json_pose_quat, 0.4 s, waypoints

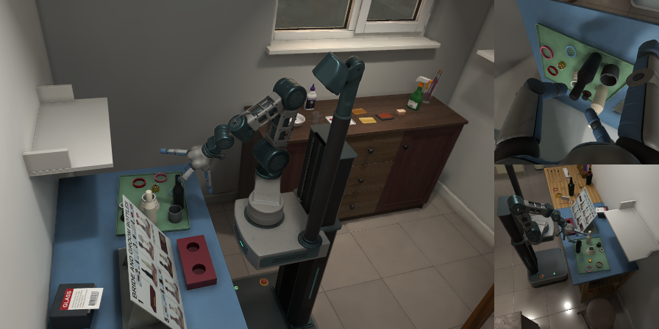R 327 -230 199, 50 -31 -81, 52 85 0, 52, tips 0 -35 157, 124 0 138, 0 35 157, -124 0 138. Base. Camera 542 1027 1211, -28 -75 -60, -95 29 8
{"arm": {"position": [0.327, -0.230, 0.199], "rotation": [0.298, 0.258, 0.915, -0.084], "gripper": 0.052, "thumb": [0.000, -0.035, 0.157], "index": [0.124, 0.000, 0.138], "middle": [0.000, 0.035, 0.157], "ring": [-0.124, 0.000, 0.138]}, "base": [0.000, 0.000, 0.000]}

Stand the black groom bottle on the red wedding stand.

{"arm": {"position": [0.347, -0.240, 0.169], "gripper": 0.037, "thumb": [0.000, -0.027, 0.157], "index": [0.124, 0.000, 0.139], "middle": [0.000, 0.028, 0.157]}}
